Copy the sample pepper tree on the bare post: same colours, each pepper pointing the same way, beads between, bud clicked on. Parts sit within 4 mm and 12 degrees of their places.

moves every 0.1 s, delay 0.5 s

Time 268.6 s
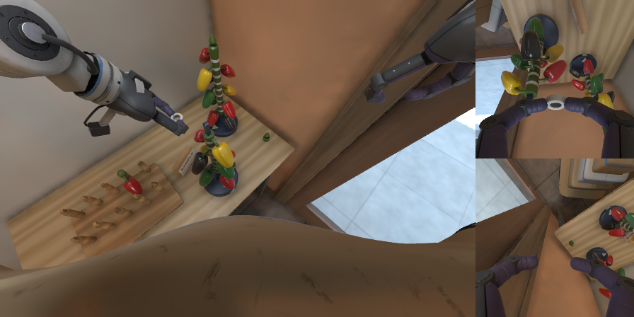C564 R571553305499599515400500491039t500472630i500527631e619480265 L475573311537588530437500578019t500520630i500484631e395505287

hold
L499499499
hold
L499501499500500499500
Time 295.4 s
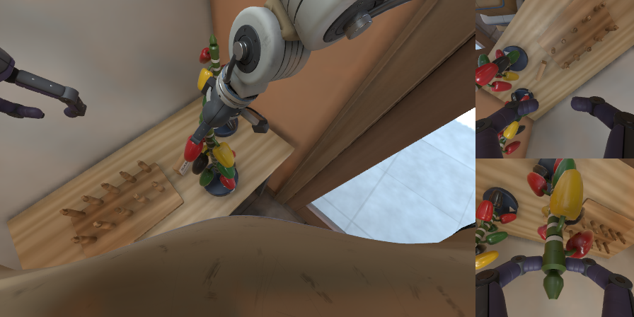C564 R486576309454586523455499411022t500479629i500518629e568496302 L431554297500599515400500498039t500528630i500472630e386482255

R501499498t500514493i500479489
hold
hold
hold
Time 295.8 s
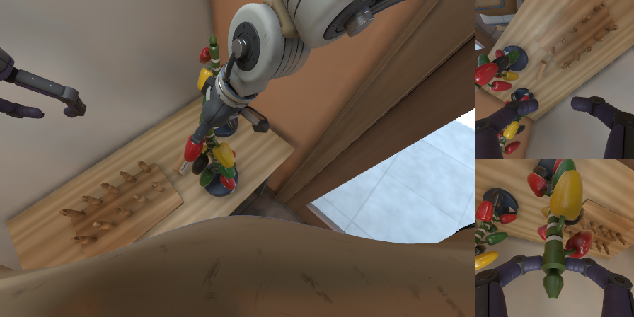C564 R486576309455586522455499411022t500479629i500518630e568496301 L431554297500599515400500498039t500528630i500472630e387482255

R501499499
hold
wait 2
Rt500510495i500485493
Rt500503498i500495498
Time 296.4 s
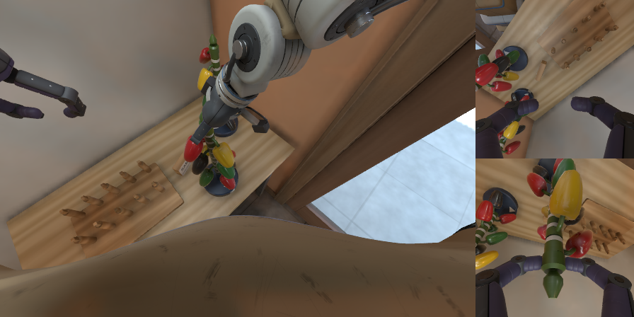C564 R486576309454586522455499411022t500479629i500518630e568496302 L431554297500599515400500498039t500528630i500472630e386482255

Rt500499500i500501500
Rt500497500i500503500
Rt500495500i500506500
Rt500492502i500510500
Rt500495500i500508500
Rt500499500i500504500
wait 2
R503497498
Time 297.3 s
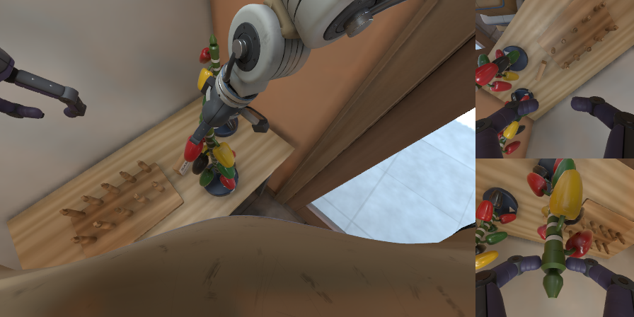C564 R486576309454586522455499411034t500473630i500524630e568496302 L431554297500599515400500498039t500528630i500472630e387482255

R507490496
R513482493
R519475490
R525471487
R530469484
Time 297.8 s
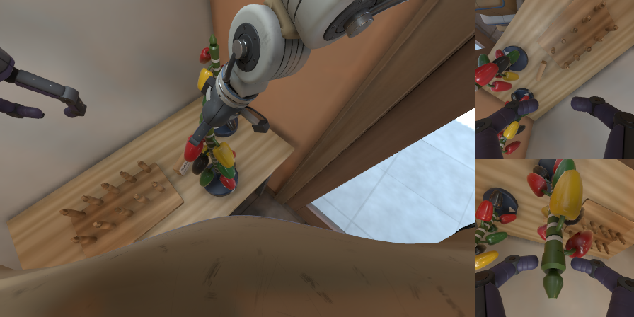C564 R486576309454586522455499411040t500472630i500528630e569496302 L431554297500599515400500498039t500528630i500472630e387482255

R532471483
R529476485
R523481488e526491486
R512489493e513495492
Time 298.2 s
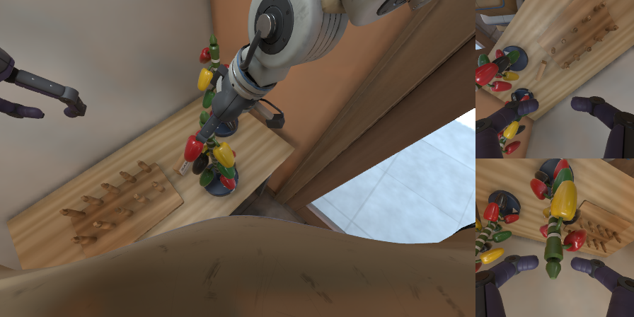C564 R494567305454586523455499411040t500472630i500528630e577490298 L431554297500599515400500498039t500528630i500472630e387482255

Re505498497
hold
hold
R501499499
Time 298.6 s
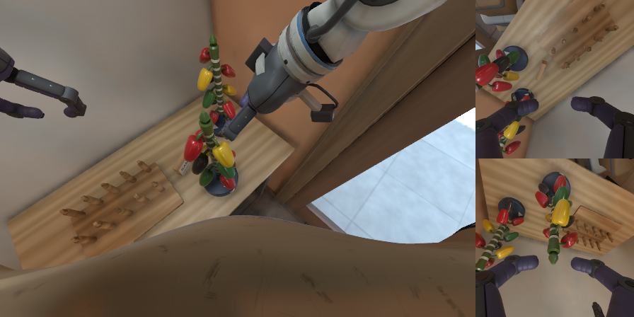C564 R504557300454586523455500411040t500472630i500528630e588485293 L431554297500599515400500498039t500528630i500472630e386482255

hold
hold
hold
hold
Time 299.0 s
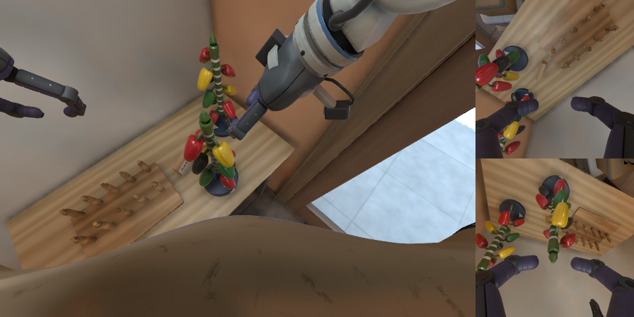C564 R506555299454586522455499411040t500472630i500528630e591484290 L431553297500599515400500498039t500528630i500472630e387482255

hold
hold
hold
hold
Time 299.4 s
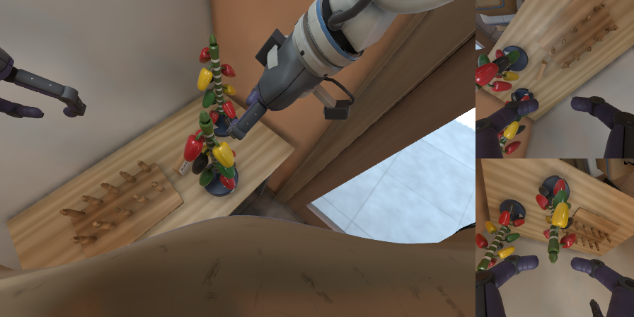C564 R506555299454586522455499411040t500472630i500528630e591484291 L431553297500599515400500498039t500528630i500472630e386482255

hold
hold
hold
hold
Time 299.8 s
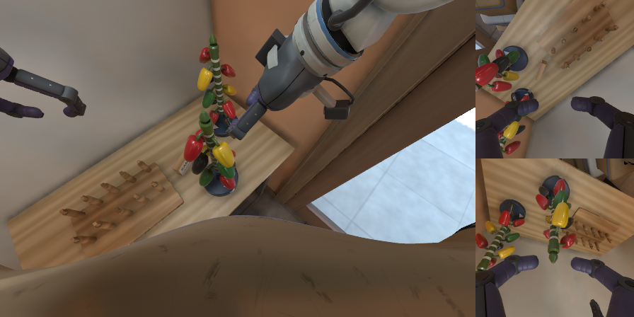C564 R506555299454586522455499411040t500472630i500528630e591484291 L431553297500599515400500498039t500528630i500472630e386482255

done
